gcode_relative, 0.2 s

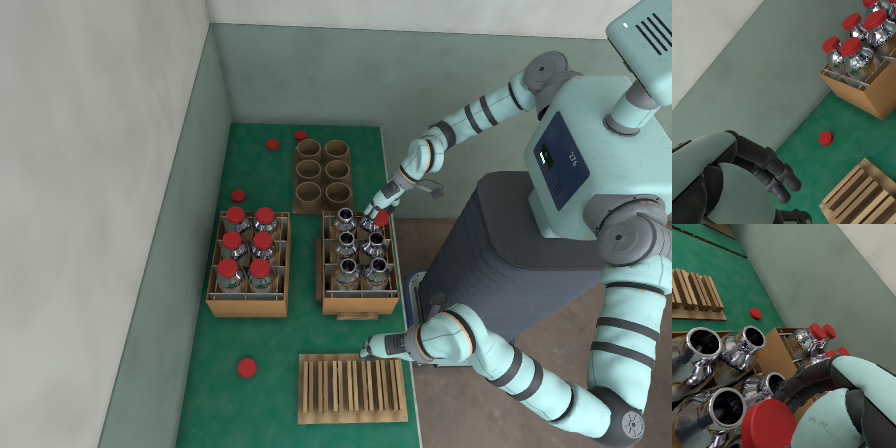R 456 11 256, 0 -1 -100, 90 43 -1, 40, tips 13 13 105, 21 65 105, 6 66 105. L 502 376 311, 0 1 -100, -100 0 0, 16, tips 12 -26 105, 20 -54 105, 5 -54 106. Base. Camera 640 567 1086, -7 -54 -84, -100 3 6

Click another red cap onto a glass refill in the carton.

T1 G91 G1 X2.0 Y27.0 Z-3.8 A0.1 B0.1 C2.4 S24.8
T2 G91 G1 X0.0 Y0.0 Z0.0 A0.0 B0.0 C0.0 S15.2
